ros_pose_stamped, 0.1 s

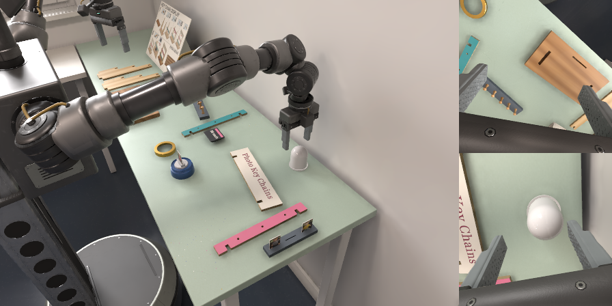R 683 -337 102, -1 1 -100, 100 -2 -1, 74. L 340 200 335, 0 1 -100, -36 93 1, 110. Camera 116 -918 710, 38 68 -63, 84 -53 -6
right_pose: {position: {x: 0.6827, y: -0.3366, z: 0.1022}, orientation: {x: -0.714, y: -0.700, z: 0.000, w: 0.006}}
right_gripper: {position: 0.0738}
left_pose: {position: {x: 0.3403, y: 0.1999, z: 0.3350}, orientation: {x: -0.184, y: 0.983, z: 0.003, w: 0.000}}
left_gripper: {position: 0.1100}

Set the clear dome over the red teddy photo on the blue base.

right_pose: {position: {x: 0.6948, y: -0.3418, z: 0.0960}, orientation: {x: -0.711, y: -0.703, z: 0.001, w: 0.000}}
left_pose: {position: {x: 0.3399, y: 0.2001, z: 0.3351}, orientation: {x: -0.185, y: 0.983, z: 0.003, w: 0.000}}
